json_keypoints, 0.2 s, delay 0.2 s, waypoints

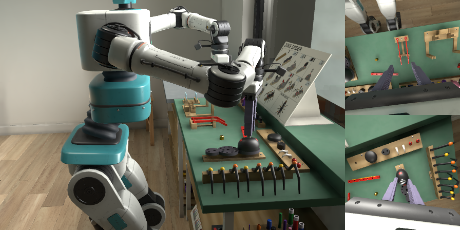R 455 -117 100, -1 0 -100, -43 -90 0, 34. L 410 192 138, 0 0 -100, -2 100 0, 64. Base. Camera 161 -1146 497, 4 95 -31, 100 -5 -2
{"right": {"points": [455.6, -116.9, 219.6, 466.6, -92.3, 99.6, 443.3, -141.3, 99.7]}, "left": {"points": [410.0, 192.0, 258.2, 409.2, 234.2, 138.3, 410.8, 150.5, 138.1]}, "base": [0.0, 0.0, 0.000]}

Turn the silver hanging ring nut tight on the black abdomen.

{"right": {"points": [456.0, -116.2, 219.5, 453.7, -89.4, 99.5, 457.1, -143.5, 99.6]}, "left": {"points": [409.7, 192.5, 257.9, 408.7, 233.6, 137.6, 410.6, 150.0, 138.1]}, "base": [0.0, 0.0, 0.001]}
